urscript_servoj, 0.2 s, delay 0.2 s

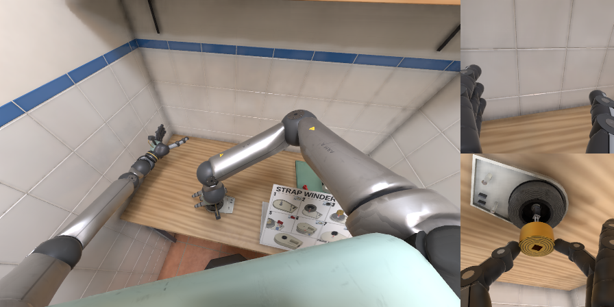R joints 79 8 -113 107 -70 -40 89, 444 11 89, 38 5 -93, -16 99 -1, 39, tips 0 -30 145, 23 85 143, 0 27 146, -23 85 143. L joints 30 33 -45 68 1 22 130, 764 173 204, 82 -58 3, -58 -82 -6, 126, tips 0 76 145, 23 -74 147, 0 -74 147, -23 -74 147. Torso joints 865. Camera 131 -12 766, 62 -12 -77, -18 -98 0
servoj([1.3817, 0.1468, -1.9666, 1.8705, -1.2220, -0.6944, 1.5509]) # right
rq_move(176) # right
set_thumb([0.000, -0.030, 0.145]) # right
set_index([0.023, 0.085, 0.143]) # right
set_middle([0.000, 0.027, 0.146]) # right
set_ring([-0.023, 0.085, 0.143]) # right
servoj([0.5257, 0.5758, -0.7787, 1.1872, 0.0126, 0.3774, 2.2743]) # left
rq_move(0) # left
set_thumb([0.000, 0.076, 0.145]) # left
set_index([0.023, -0.074, 0.147]) # left
set_middle([0.000, -0.074, 0.147]) # left
set_ring([-0.023, -0.074, 0.147]) # left
set_torso([0.865])

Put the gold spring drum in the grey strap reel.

servoj([1.3652, 0.1357, -1.9768, 1.8493, -1.2161, -0.7020, 1.5424]) # right
rq_move(205) # right
set_thumb([0.000, -0.013, 0.140]) # right
set_index([0.023, 0.090, 0.140]) # right
set_middle([0.000, 0.002, 0.137]) # right
set_ring([-0.023, 0.090, 0.140]) # right
